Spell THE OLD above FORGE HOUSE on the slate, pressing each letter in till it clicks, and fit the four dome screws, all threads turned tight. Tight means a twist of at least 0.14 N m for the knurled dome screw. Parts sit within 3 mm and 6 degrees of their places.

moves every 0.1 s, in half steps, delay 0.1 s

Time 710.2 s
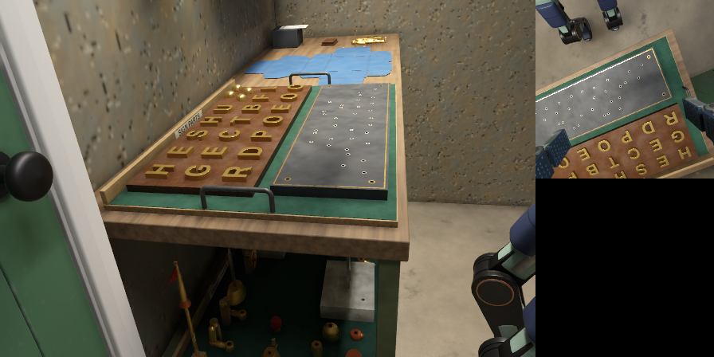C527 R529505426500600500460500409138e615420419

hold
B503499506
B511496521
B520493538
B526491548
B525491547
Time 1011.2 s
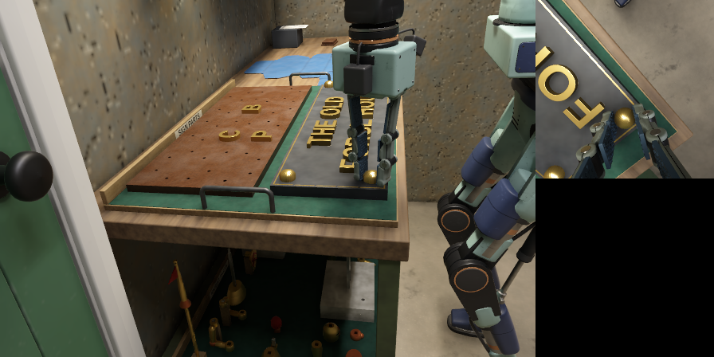C527 R532576399500600500572500431025e587455445

R500500500502466501500
R500500500500426500500
R498500499500400500500
R500500500500392500500
R500500500500390500500
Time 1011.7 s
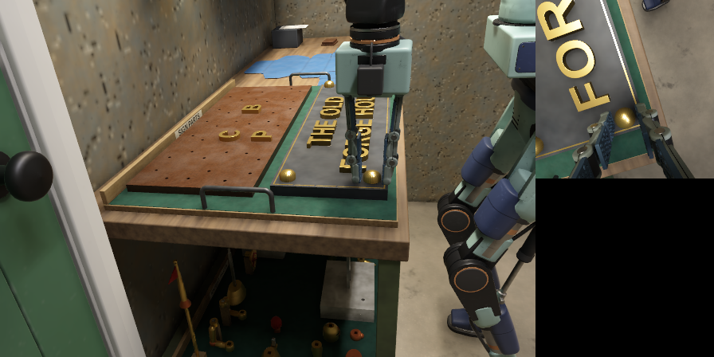C527 R532576399499600500598501478031e584455447

R500500500500388500500
R500500500501392498500
R500500500501390498500e480506520
R498500499500394500500
R500500500500412500500
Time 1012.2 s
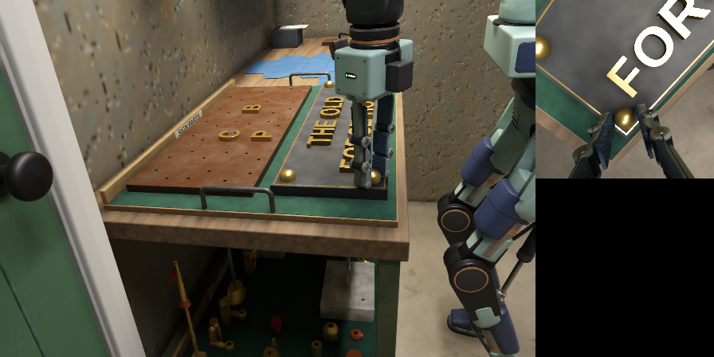C527 R531576399499600501568500573031e578456454

R500500500500444500485
R500500500500490500500
R502500501500536500500
R502500501500574500500
R502500501500598500500
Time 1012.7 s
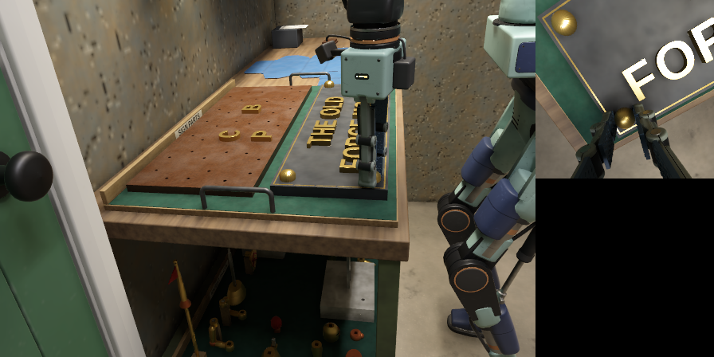C527 R531576399499600501557500582025e576457456

R502500501500610500500
R500500500499612502500
R500500500499612502500
R500500500499608502500
R500500500499608502500
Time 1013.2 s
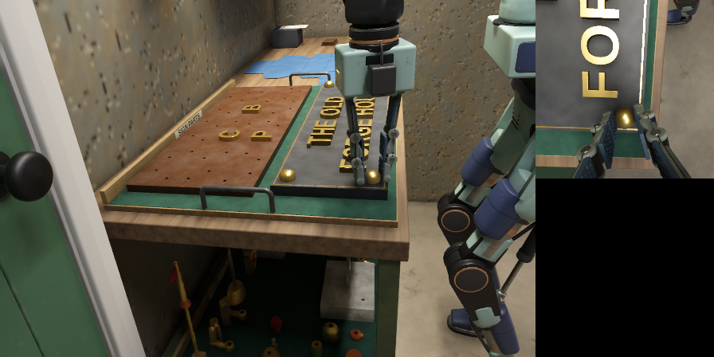C527 R532576399500600500600500493025e582455450

R500500500501606503500e528498470
R500500500501586503500
R500500500501558503510
R500500500501510503506
R500500500501464503500
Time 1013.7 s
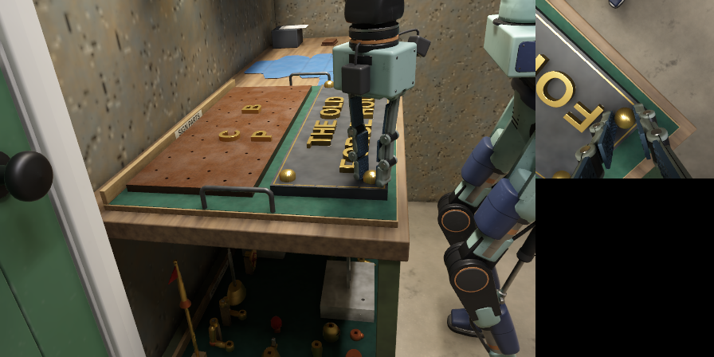C527 R532576399500600500569500427030e587455444

R500500500500426500500
R498500499501402498500
R498500499500392500500
R500500500500390500500
R502500501500388500500e482502521
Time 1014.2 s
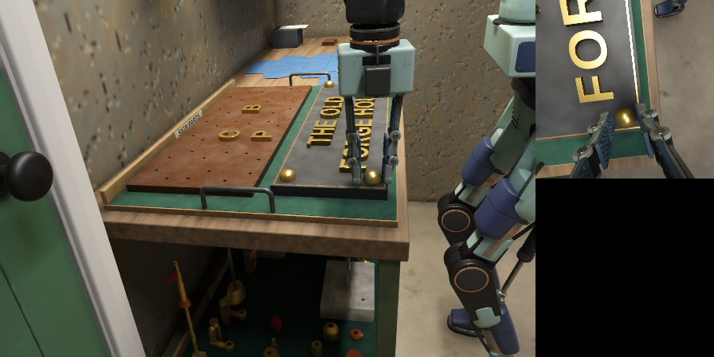C527 R532576399499600500600501499031e583455449

R500500500501390498500
R500500500501390498500
R498500499500396500500
R500500500500414500500
R500500500500442500485
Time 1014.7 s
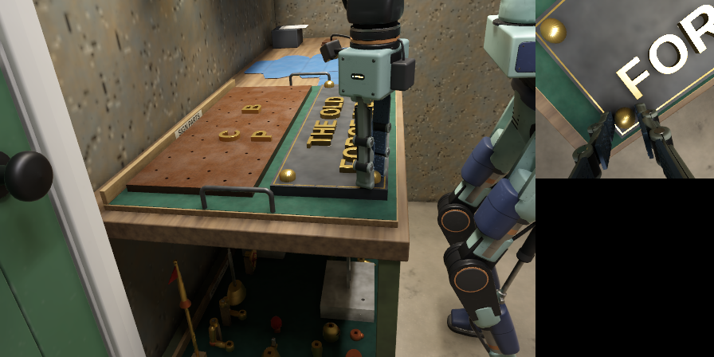C527 R531576399499600501554500584031e577457455

R500500500500490500500
R500500500500536500500
R502500501500574500500
R502500501500600500500
R502500501500610500500
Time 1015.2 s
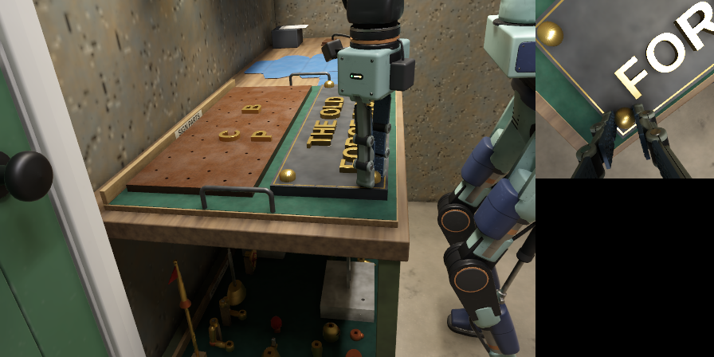C527 R531576399499600501572500569025e577456455

R500500500499608502500
R500500500499610502500e528494470
R500500500499612502500
R500500500499610502500
R500500500501606503500
